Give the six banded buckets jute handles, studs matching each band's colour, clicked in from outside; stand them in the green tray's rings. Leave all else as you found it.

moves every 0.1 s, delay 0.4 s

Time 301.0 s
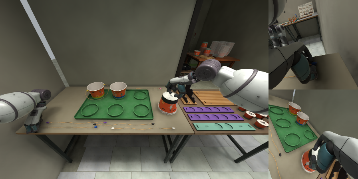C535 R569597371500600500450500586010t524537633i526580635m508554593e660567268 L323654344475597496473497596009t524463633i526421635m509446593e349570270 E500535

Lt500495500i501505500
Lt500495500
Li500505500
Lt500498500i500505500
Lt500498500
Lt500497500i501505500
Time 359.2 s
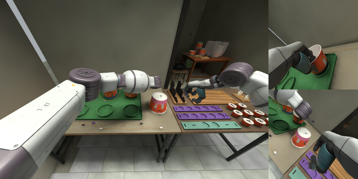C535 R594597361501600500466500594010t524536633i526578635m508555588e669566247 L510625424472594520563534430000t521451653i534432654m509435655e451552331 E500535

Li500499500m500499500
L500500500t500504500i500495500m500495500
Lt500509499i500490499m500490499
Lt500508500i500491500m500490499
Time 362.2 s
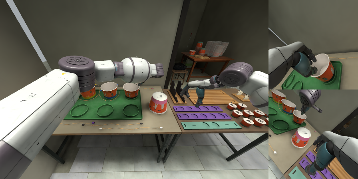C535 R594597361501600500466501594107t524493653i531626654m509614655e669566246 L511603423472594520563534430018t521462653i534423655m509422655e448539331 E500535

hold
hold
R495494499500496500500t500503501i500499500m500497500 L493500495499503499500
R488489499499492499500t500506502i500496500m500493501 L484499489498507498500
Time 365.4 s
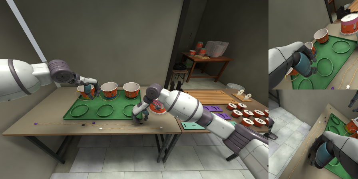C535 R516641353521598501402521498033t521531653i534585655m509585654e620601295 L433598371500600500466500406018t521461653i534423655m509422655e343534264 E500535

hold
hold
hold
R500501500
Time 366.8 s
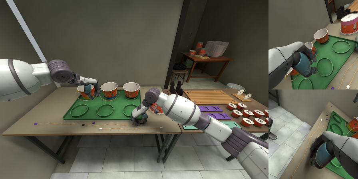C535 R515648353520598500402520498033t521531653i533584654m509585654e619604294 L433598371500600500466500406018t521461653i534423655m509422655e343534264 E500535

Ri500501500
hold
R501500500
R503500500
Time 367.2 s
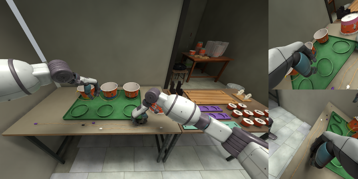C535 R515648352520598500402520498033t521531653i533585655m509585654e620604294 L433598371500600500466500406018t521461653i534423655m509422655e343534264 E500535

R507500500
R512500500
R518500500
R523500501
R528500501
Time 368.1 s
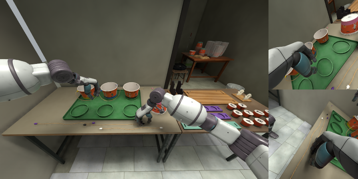C535 R526648353521598500402521498034t521531653i533585655m509585654e627602289 L433598371500600500466500406018t521461653i534423655m509422655e343534264 E500535

R523499501
R514494501
R504488500
R497479500e501490506
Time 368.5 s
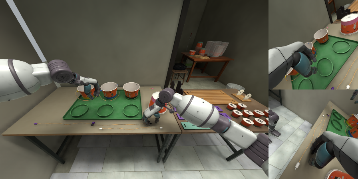C535 R540648353521598501402521498034t521531653i533585655m509585654e635599283 L433598371500600500466500406018t521461653i534423655m509422655e343534264 E500535

R495470500e500487509
R496466500
R498471500
R500481500
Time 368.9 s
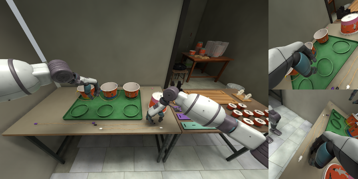C535 R543643353521598501402521498034t521531653i533585655m509585654e637596283 L433598371500600500466500406018t521461653i534423655m509422655e343534264 E500535

R500491500
hold
hold
hold
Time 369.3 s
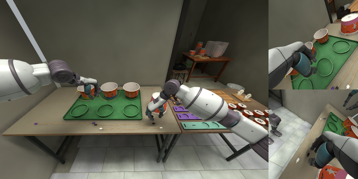C535 R542631353521598501402521498034t521531653i533585655m509585654e637592286 L433598371500600500466500406018t521461653i534423655m509422655e343534264 E500535

Lt500501500i500498500m500501500
Lt500511502i499486503m499507495
Lt500529503i498468503m498522473
Lt500540501i490456499m499523453
Lt501539498i491463496m500513454
Lt500528496i491477495m501502469
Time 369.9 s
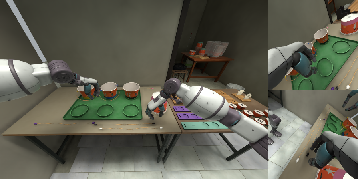C535 R542630353521598500402521498034t521531653i533585655m509585654e637592286 L433598371500600500466500406019t521462653i534422655m509423654e343534264 E500535

Lm501501485
Lm501501493
Lm500500495
Rt500499500i500501500
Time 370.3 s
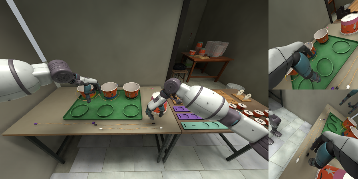C535 R542630353521598500402521498034t521531653i533585655m509585654e637592286 L433598371500600500466500406072t522504654i525376655m508446605e343534264 E500535

Rt500490502i499511503m499490494 Lm500499498
Rt500480503i495525503m498477476
Rt500466500i492537499m499473457
Rt500465498i491529497m500480450
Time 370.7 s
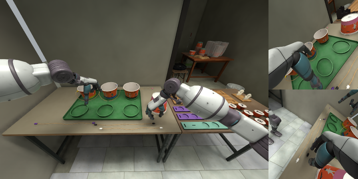C535 R542630353521598500402521498034t521531653i533585655m509585654e637592286 L433598371500600500466500406084t521514652i522372653m508446594e343534264 E500535

Rt500475496i493517496m501493467
Rt500486497i495509497m501497485
Rm501499493
Ri499503499m500499495
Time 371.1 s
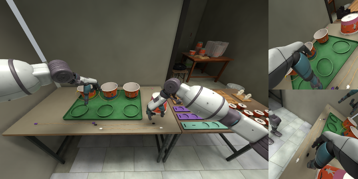C535 R542630353521598500402521498061t521506655i528616657m507559621e637592286 L433598371500600500466500406085t521514652i522372653m508445593e343534264 E500535

Rm500500496
hold
hold
hold
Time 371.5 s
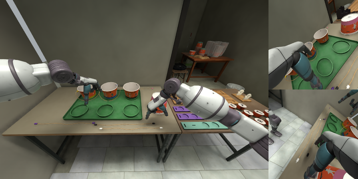C535 R542630353521598500402521498085t521487652i521630653m509554596e637592286 L433598371500600500466500406085t521514652i522372653m508445593e343534264 E500535

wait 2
R503495500500502501500t500509502i500497501 L504494499500499499500t500492501i499504501
R507489499500505501500t500513502i500494502 L511489498500498499500t500489501i499507501
R516482498500510502500t500515502i500491502 L523490496499496498500t500486501i499510501
R525479497501513503500t500512500i500489501 L535498494499494497500t500488501i500509500
R534480496501515503500t500510500i500489500 L545511492499492496500t500489500i500507499e514500525
R539483494500517504500t500509499i500490499 L551522491499492496500t500489500i500507499e517502530
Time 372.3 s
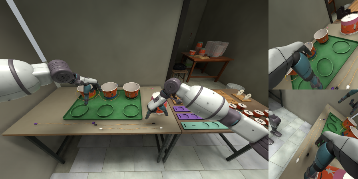C535 R543629353521598500402521500081t521490653i522628653m508554593e639591285 L434596370500600500467500406079t521510653i522375654m508445593e344533264 E500535

R542486494500517504500t500508498i500490500e532481463 L553529490499492496500t500490497i500508500e522506535
R543486495501517503500t501509492i500490497 L553530490499493496500t501489490i500510496e526509537
R543485495502517503500t502511485i500489492 L554529490500493496500t502489485i501511491
R543489493501517503500t502510482i501490486 L553532489499492496500t503491483i502510486
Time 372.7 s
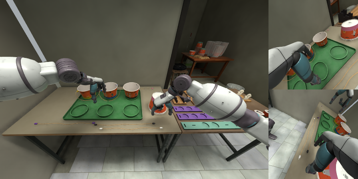C535 R554620352517599497403517519058t521506654i522614655m508554593e650586274 L450598368505600499476500403058t521495653i521387655m508445593e349533275 E500535

R544487494502517503500t502507487i503491484 L554530490499492496500t502493488i503509484e533520538
R543487494502516503500t501506493i503491488 L554529490500492496500t500493494i502509489e538520538
R543487493502516503500t500508498i502490494 L553530490500492496500t500491498i502509494e540521536
R543487493502517503500t499510499i501490498 L553530490499493496500t500489500i501510499e542525534
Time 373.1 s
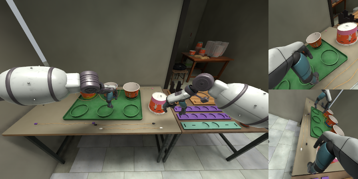C535 R572614349511599495411512544037t523519643i522600649m508554593e662576257 L473611363511599498487500401036t523480642i522401649m508445593e361539291 E500535

R543486493502517503500t500508500i501495500 L553530490499493496500t500494500i500505500e545527532
R543487493502517502500i500495500 L553530490500492496500t500497500i500505500e547530529
R543487493503516502500t500499500i500496500 L553529490500492496500t500501500i500504500e548531525
R542487493503515502500t500499500 L552532490500493496500t500501500e548533521
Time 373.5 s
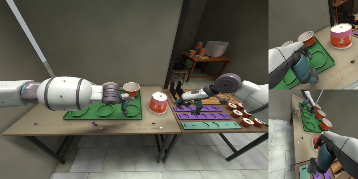C535 R590609347505600496424507564022t524528633i525588635m508554593e671563239 L496624359517598499499499400021t524471633i525412635m508445593e378548307 E500535

R541487493502511502500t500501500i500498500 L546534491500495497500t500499500i500502500e545531516
R537489494501507501500t500503500 L538534492500497498500t500500499i500502499e539528511
R528492496501504500500t500501500i500498500 L525529495t501495498i501506498m500500497e527522506
R517495498t500502499i500496499m500500497 L514521497t500498500i500501500m500500499
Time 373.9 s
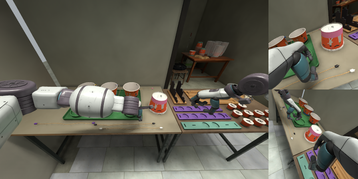C535 R608603344501600498442502581014t524534633i526581635m508554593e676545223 L519636355523597499510497401013t524466634i526419635m508445593e398561318 E500535

R508497499t500502500i500499500m500500499 L506510500t500497499i500502499
Rt500502500i500499500 Lt500500501i500497501m500500502
Ri500502500m500500502 L499500500i500498501m500500501
Ri500502500
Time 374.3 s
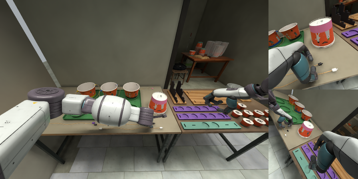C535 R622598342500600500450500587011t524535633i526579635m508554593e676535215 L533649353525597500514496401009t524464632i526423634m509445592e411571321 E500535

hold
hold
L501500501
L503501502
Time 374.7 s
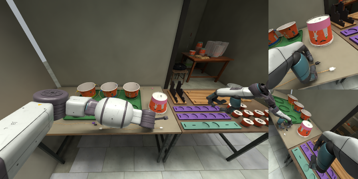C535 R623598342500600500450500587009t524537633i526579635m508554592e676535214 L535651352526597500514497401009t524463633i526421635m509446593e411572321 E500535

L505502502
L505503502
L505503502
L506502501
L506502501
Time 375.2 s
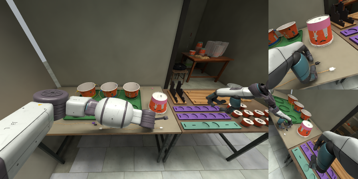C535 R623598342500600500450500586009t524537633i526580635m508554593e676535214 L535651353526597500514497401009t524463633i526421636m509446593e412572321 E500535

L504503501
L502505501
L500505501e502500500
L500506500e502500500
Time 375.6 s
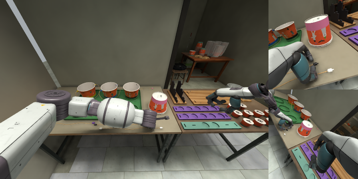C535 R623598342500600500450500586009t524537633i526580635m508554593e676535214 L538652353526597500513497401009t524463633i526421636m509446593e415573322 E500535

L500505500
R500500500 L500500500
Li499499500
L500500500
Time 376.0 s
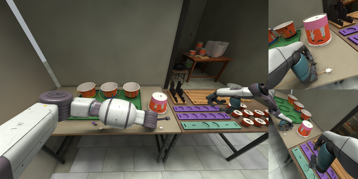C535 R623598342500600500450500586009t524537633i526580635m508554593e676535214 L538654354526597500514497401009t524463633i526421635m509446593e416574322 E500535

hold
hold
hold
L499500499t500499500
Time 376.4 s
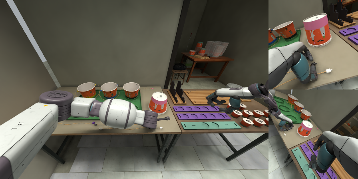C535 R623598342500600500450500586009t524537633i526580635m508554593e676535214 L539654354526597500514497401010t524463633i526421635m509446593e416574322 E500535

L499500498t500496500i501504500
L500500498t500495500
Li501505500
Li500505500
Lt500498500i500504500
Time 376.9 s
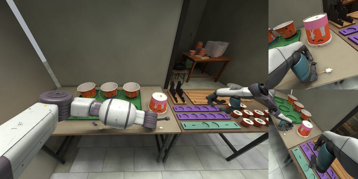C535 R623598342500600500450500586009t524537633i526580635m508554593e676535214 L538654354526597500514497401009t524462633i526421635m509446593e415574322 E500535

Li500505500
Lt500497500i501505500
Lt500496500
Lt500500499i500500499
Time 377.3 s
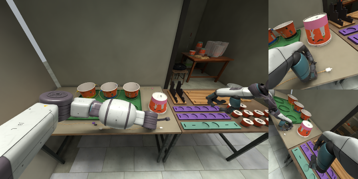C535 R623598342500600500450500586009t524537633i526580635m508554593e676535214 L538654353526597500514497401001t525458633i527427635m509446593e415574322 E500535

Lt500497498i500503498m500500498
Lt501494496i501506496m500501496
Lt501492496i502508496
Lm500500496
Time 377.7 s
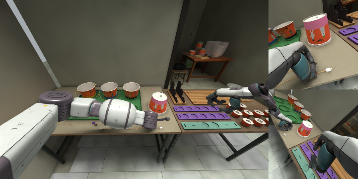C535 R623598342500600500450500586009t524537633i526580635m508554593e676535215 L538654353526597500514497401000t524456634i527430636m509446593e415574322 E500535

L500499500t500492497i501508497m500500496
R500499500 L499495500t501492497m500500496
R500498500501500499500 L497488500m500500496
R500496500502499498500 L496475500t501493497i501506497m500500496e494485502
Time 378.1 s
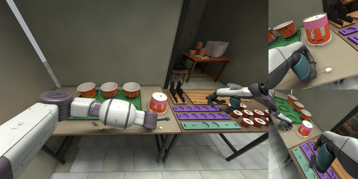C535 R623598342500600500450500586009t524537633i526580635m508554593e676535214 L538654353526597500514497401000t525456632i528431634m509446589e415574322 E500535

R499494499502499497500 L497462500m500500496e494477503
R499493499502499497500 L499449500m500500496e495471504
R500493499503499497500 L501442500500499499500t501492497i502507496m500499497e495469504
R500494499503499497500 L503437500500498495500e491471502
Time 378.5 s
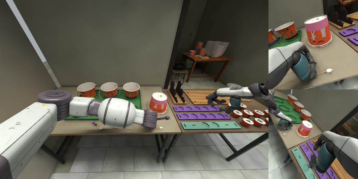C535 R623597342501600502449499586009t524537633i526580635m508554593e676535214 L537649353526597500514497401000t525456633i527431635m509446584e414571322 E500535

R500493499503499497500 L503435500500496491500m500498498e488473500
R499493499502499497500 L501435501501494488500t501492496m500499499e484479497
R499493500502499497500 L501435501501494485500e484484495
R499493500503499497500 L501435502501493483500e483487494
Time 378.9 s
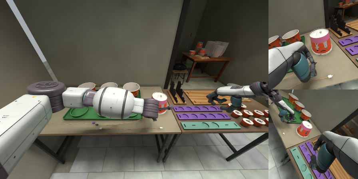C535 R623595342506600506448498585009t524537633i526580635m508554593e675533213 L538625354529596501515497401000t525456633i528431635m509445580e411559323 E500535

R499494499503498497500 L502437501501493483500e487489495
R500493499503498497500 L502436502503493483500e488488495
R500493500502499497500 L503437501503493484500e492489497
R500493500502499497500 L501438502504493484500e492490497
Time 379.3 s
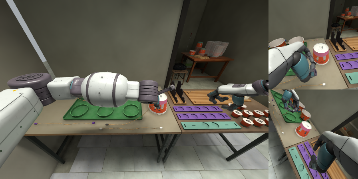C535 R623591342510599510447497584009t524537633i526580635m508554593e676531211 L539597354548587506523494403000t525456633i528431635m509444579e404551321 E500535

R499494500503499497500 L497442501504493484500e491492496
R499493500503499497500 L483451500504493483500e478498489
R499493499502499497500 L468463499504493483500e464507481
R499493499502499497500 L451476498505493483500e450517470
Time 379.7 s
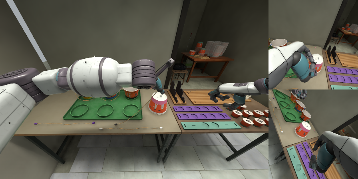C535 R623588342514598513445497583009t524537633i526580635m508554593e675530210 L540569355566573516532492406000t525456633i528431635m509444579e400546320 E500535

R498492500503499496500 L440484497506493484500e440520459
R498493499503499496500 L436489496507493484500e438521451
R500493499503499497500 L440486496507493484500e443518449
R500494499502499497500 L454477498506493485500e460512461
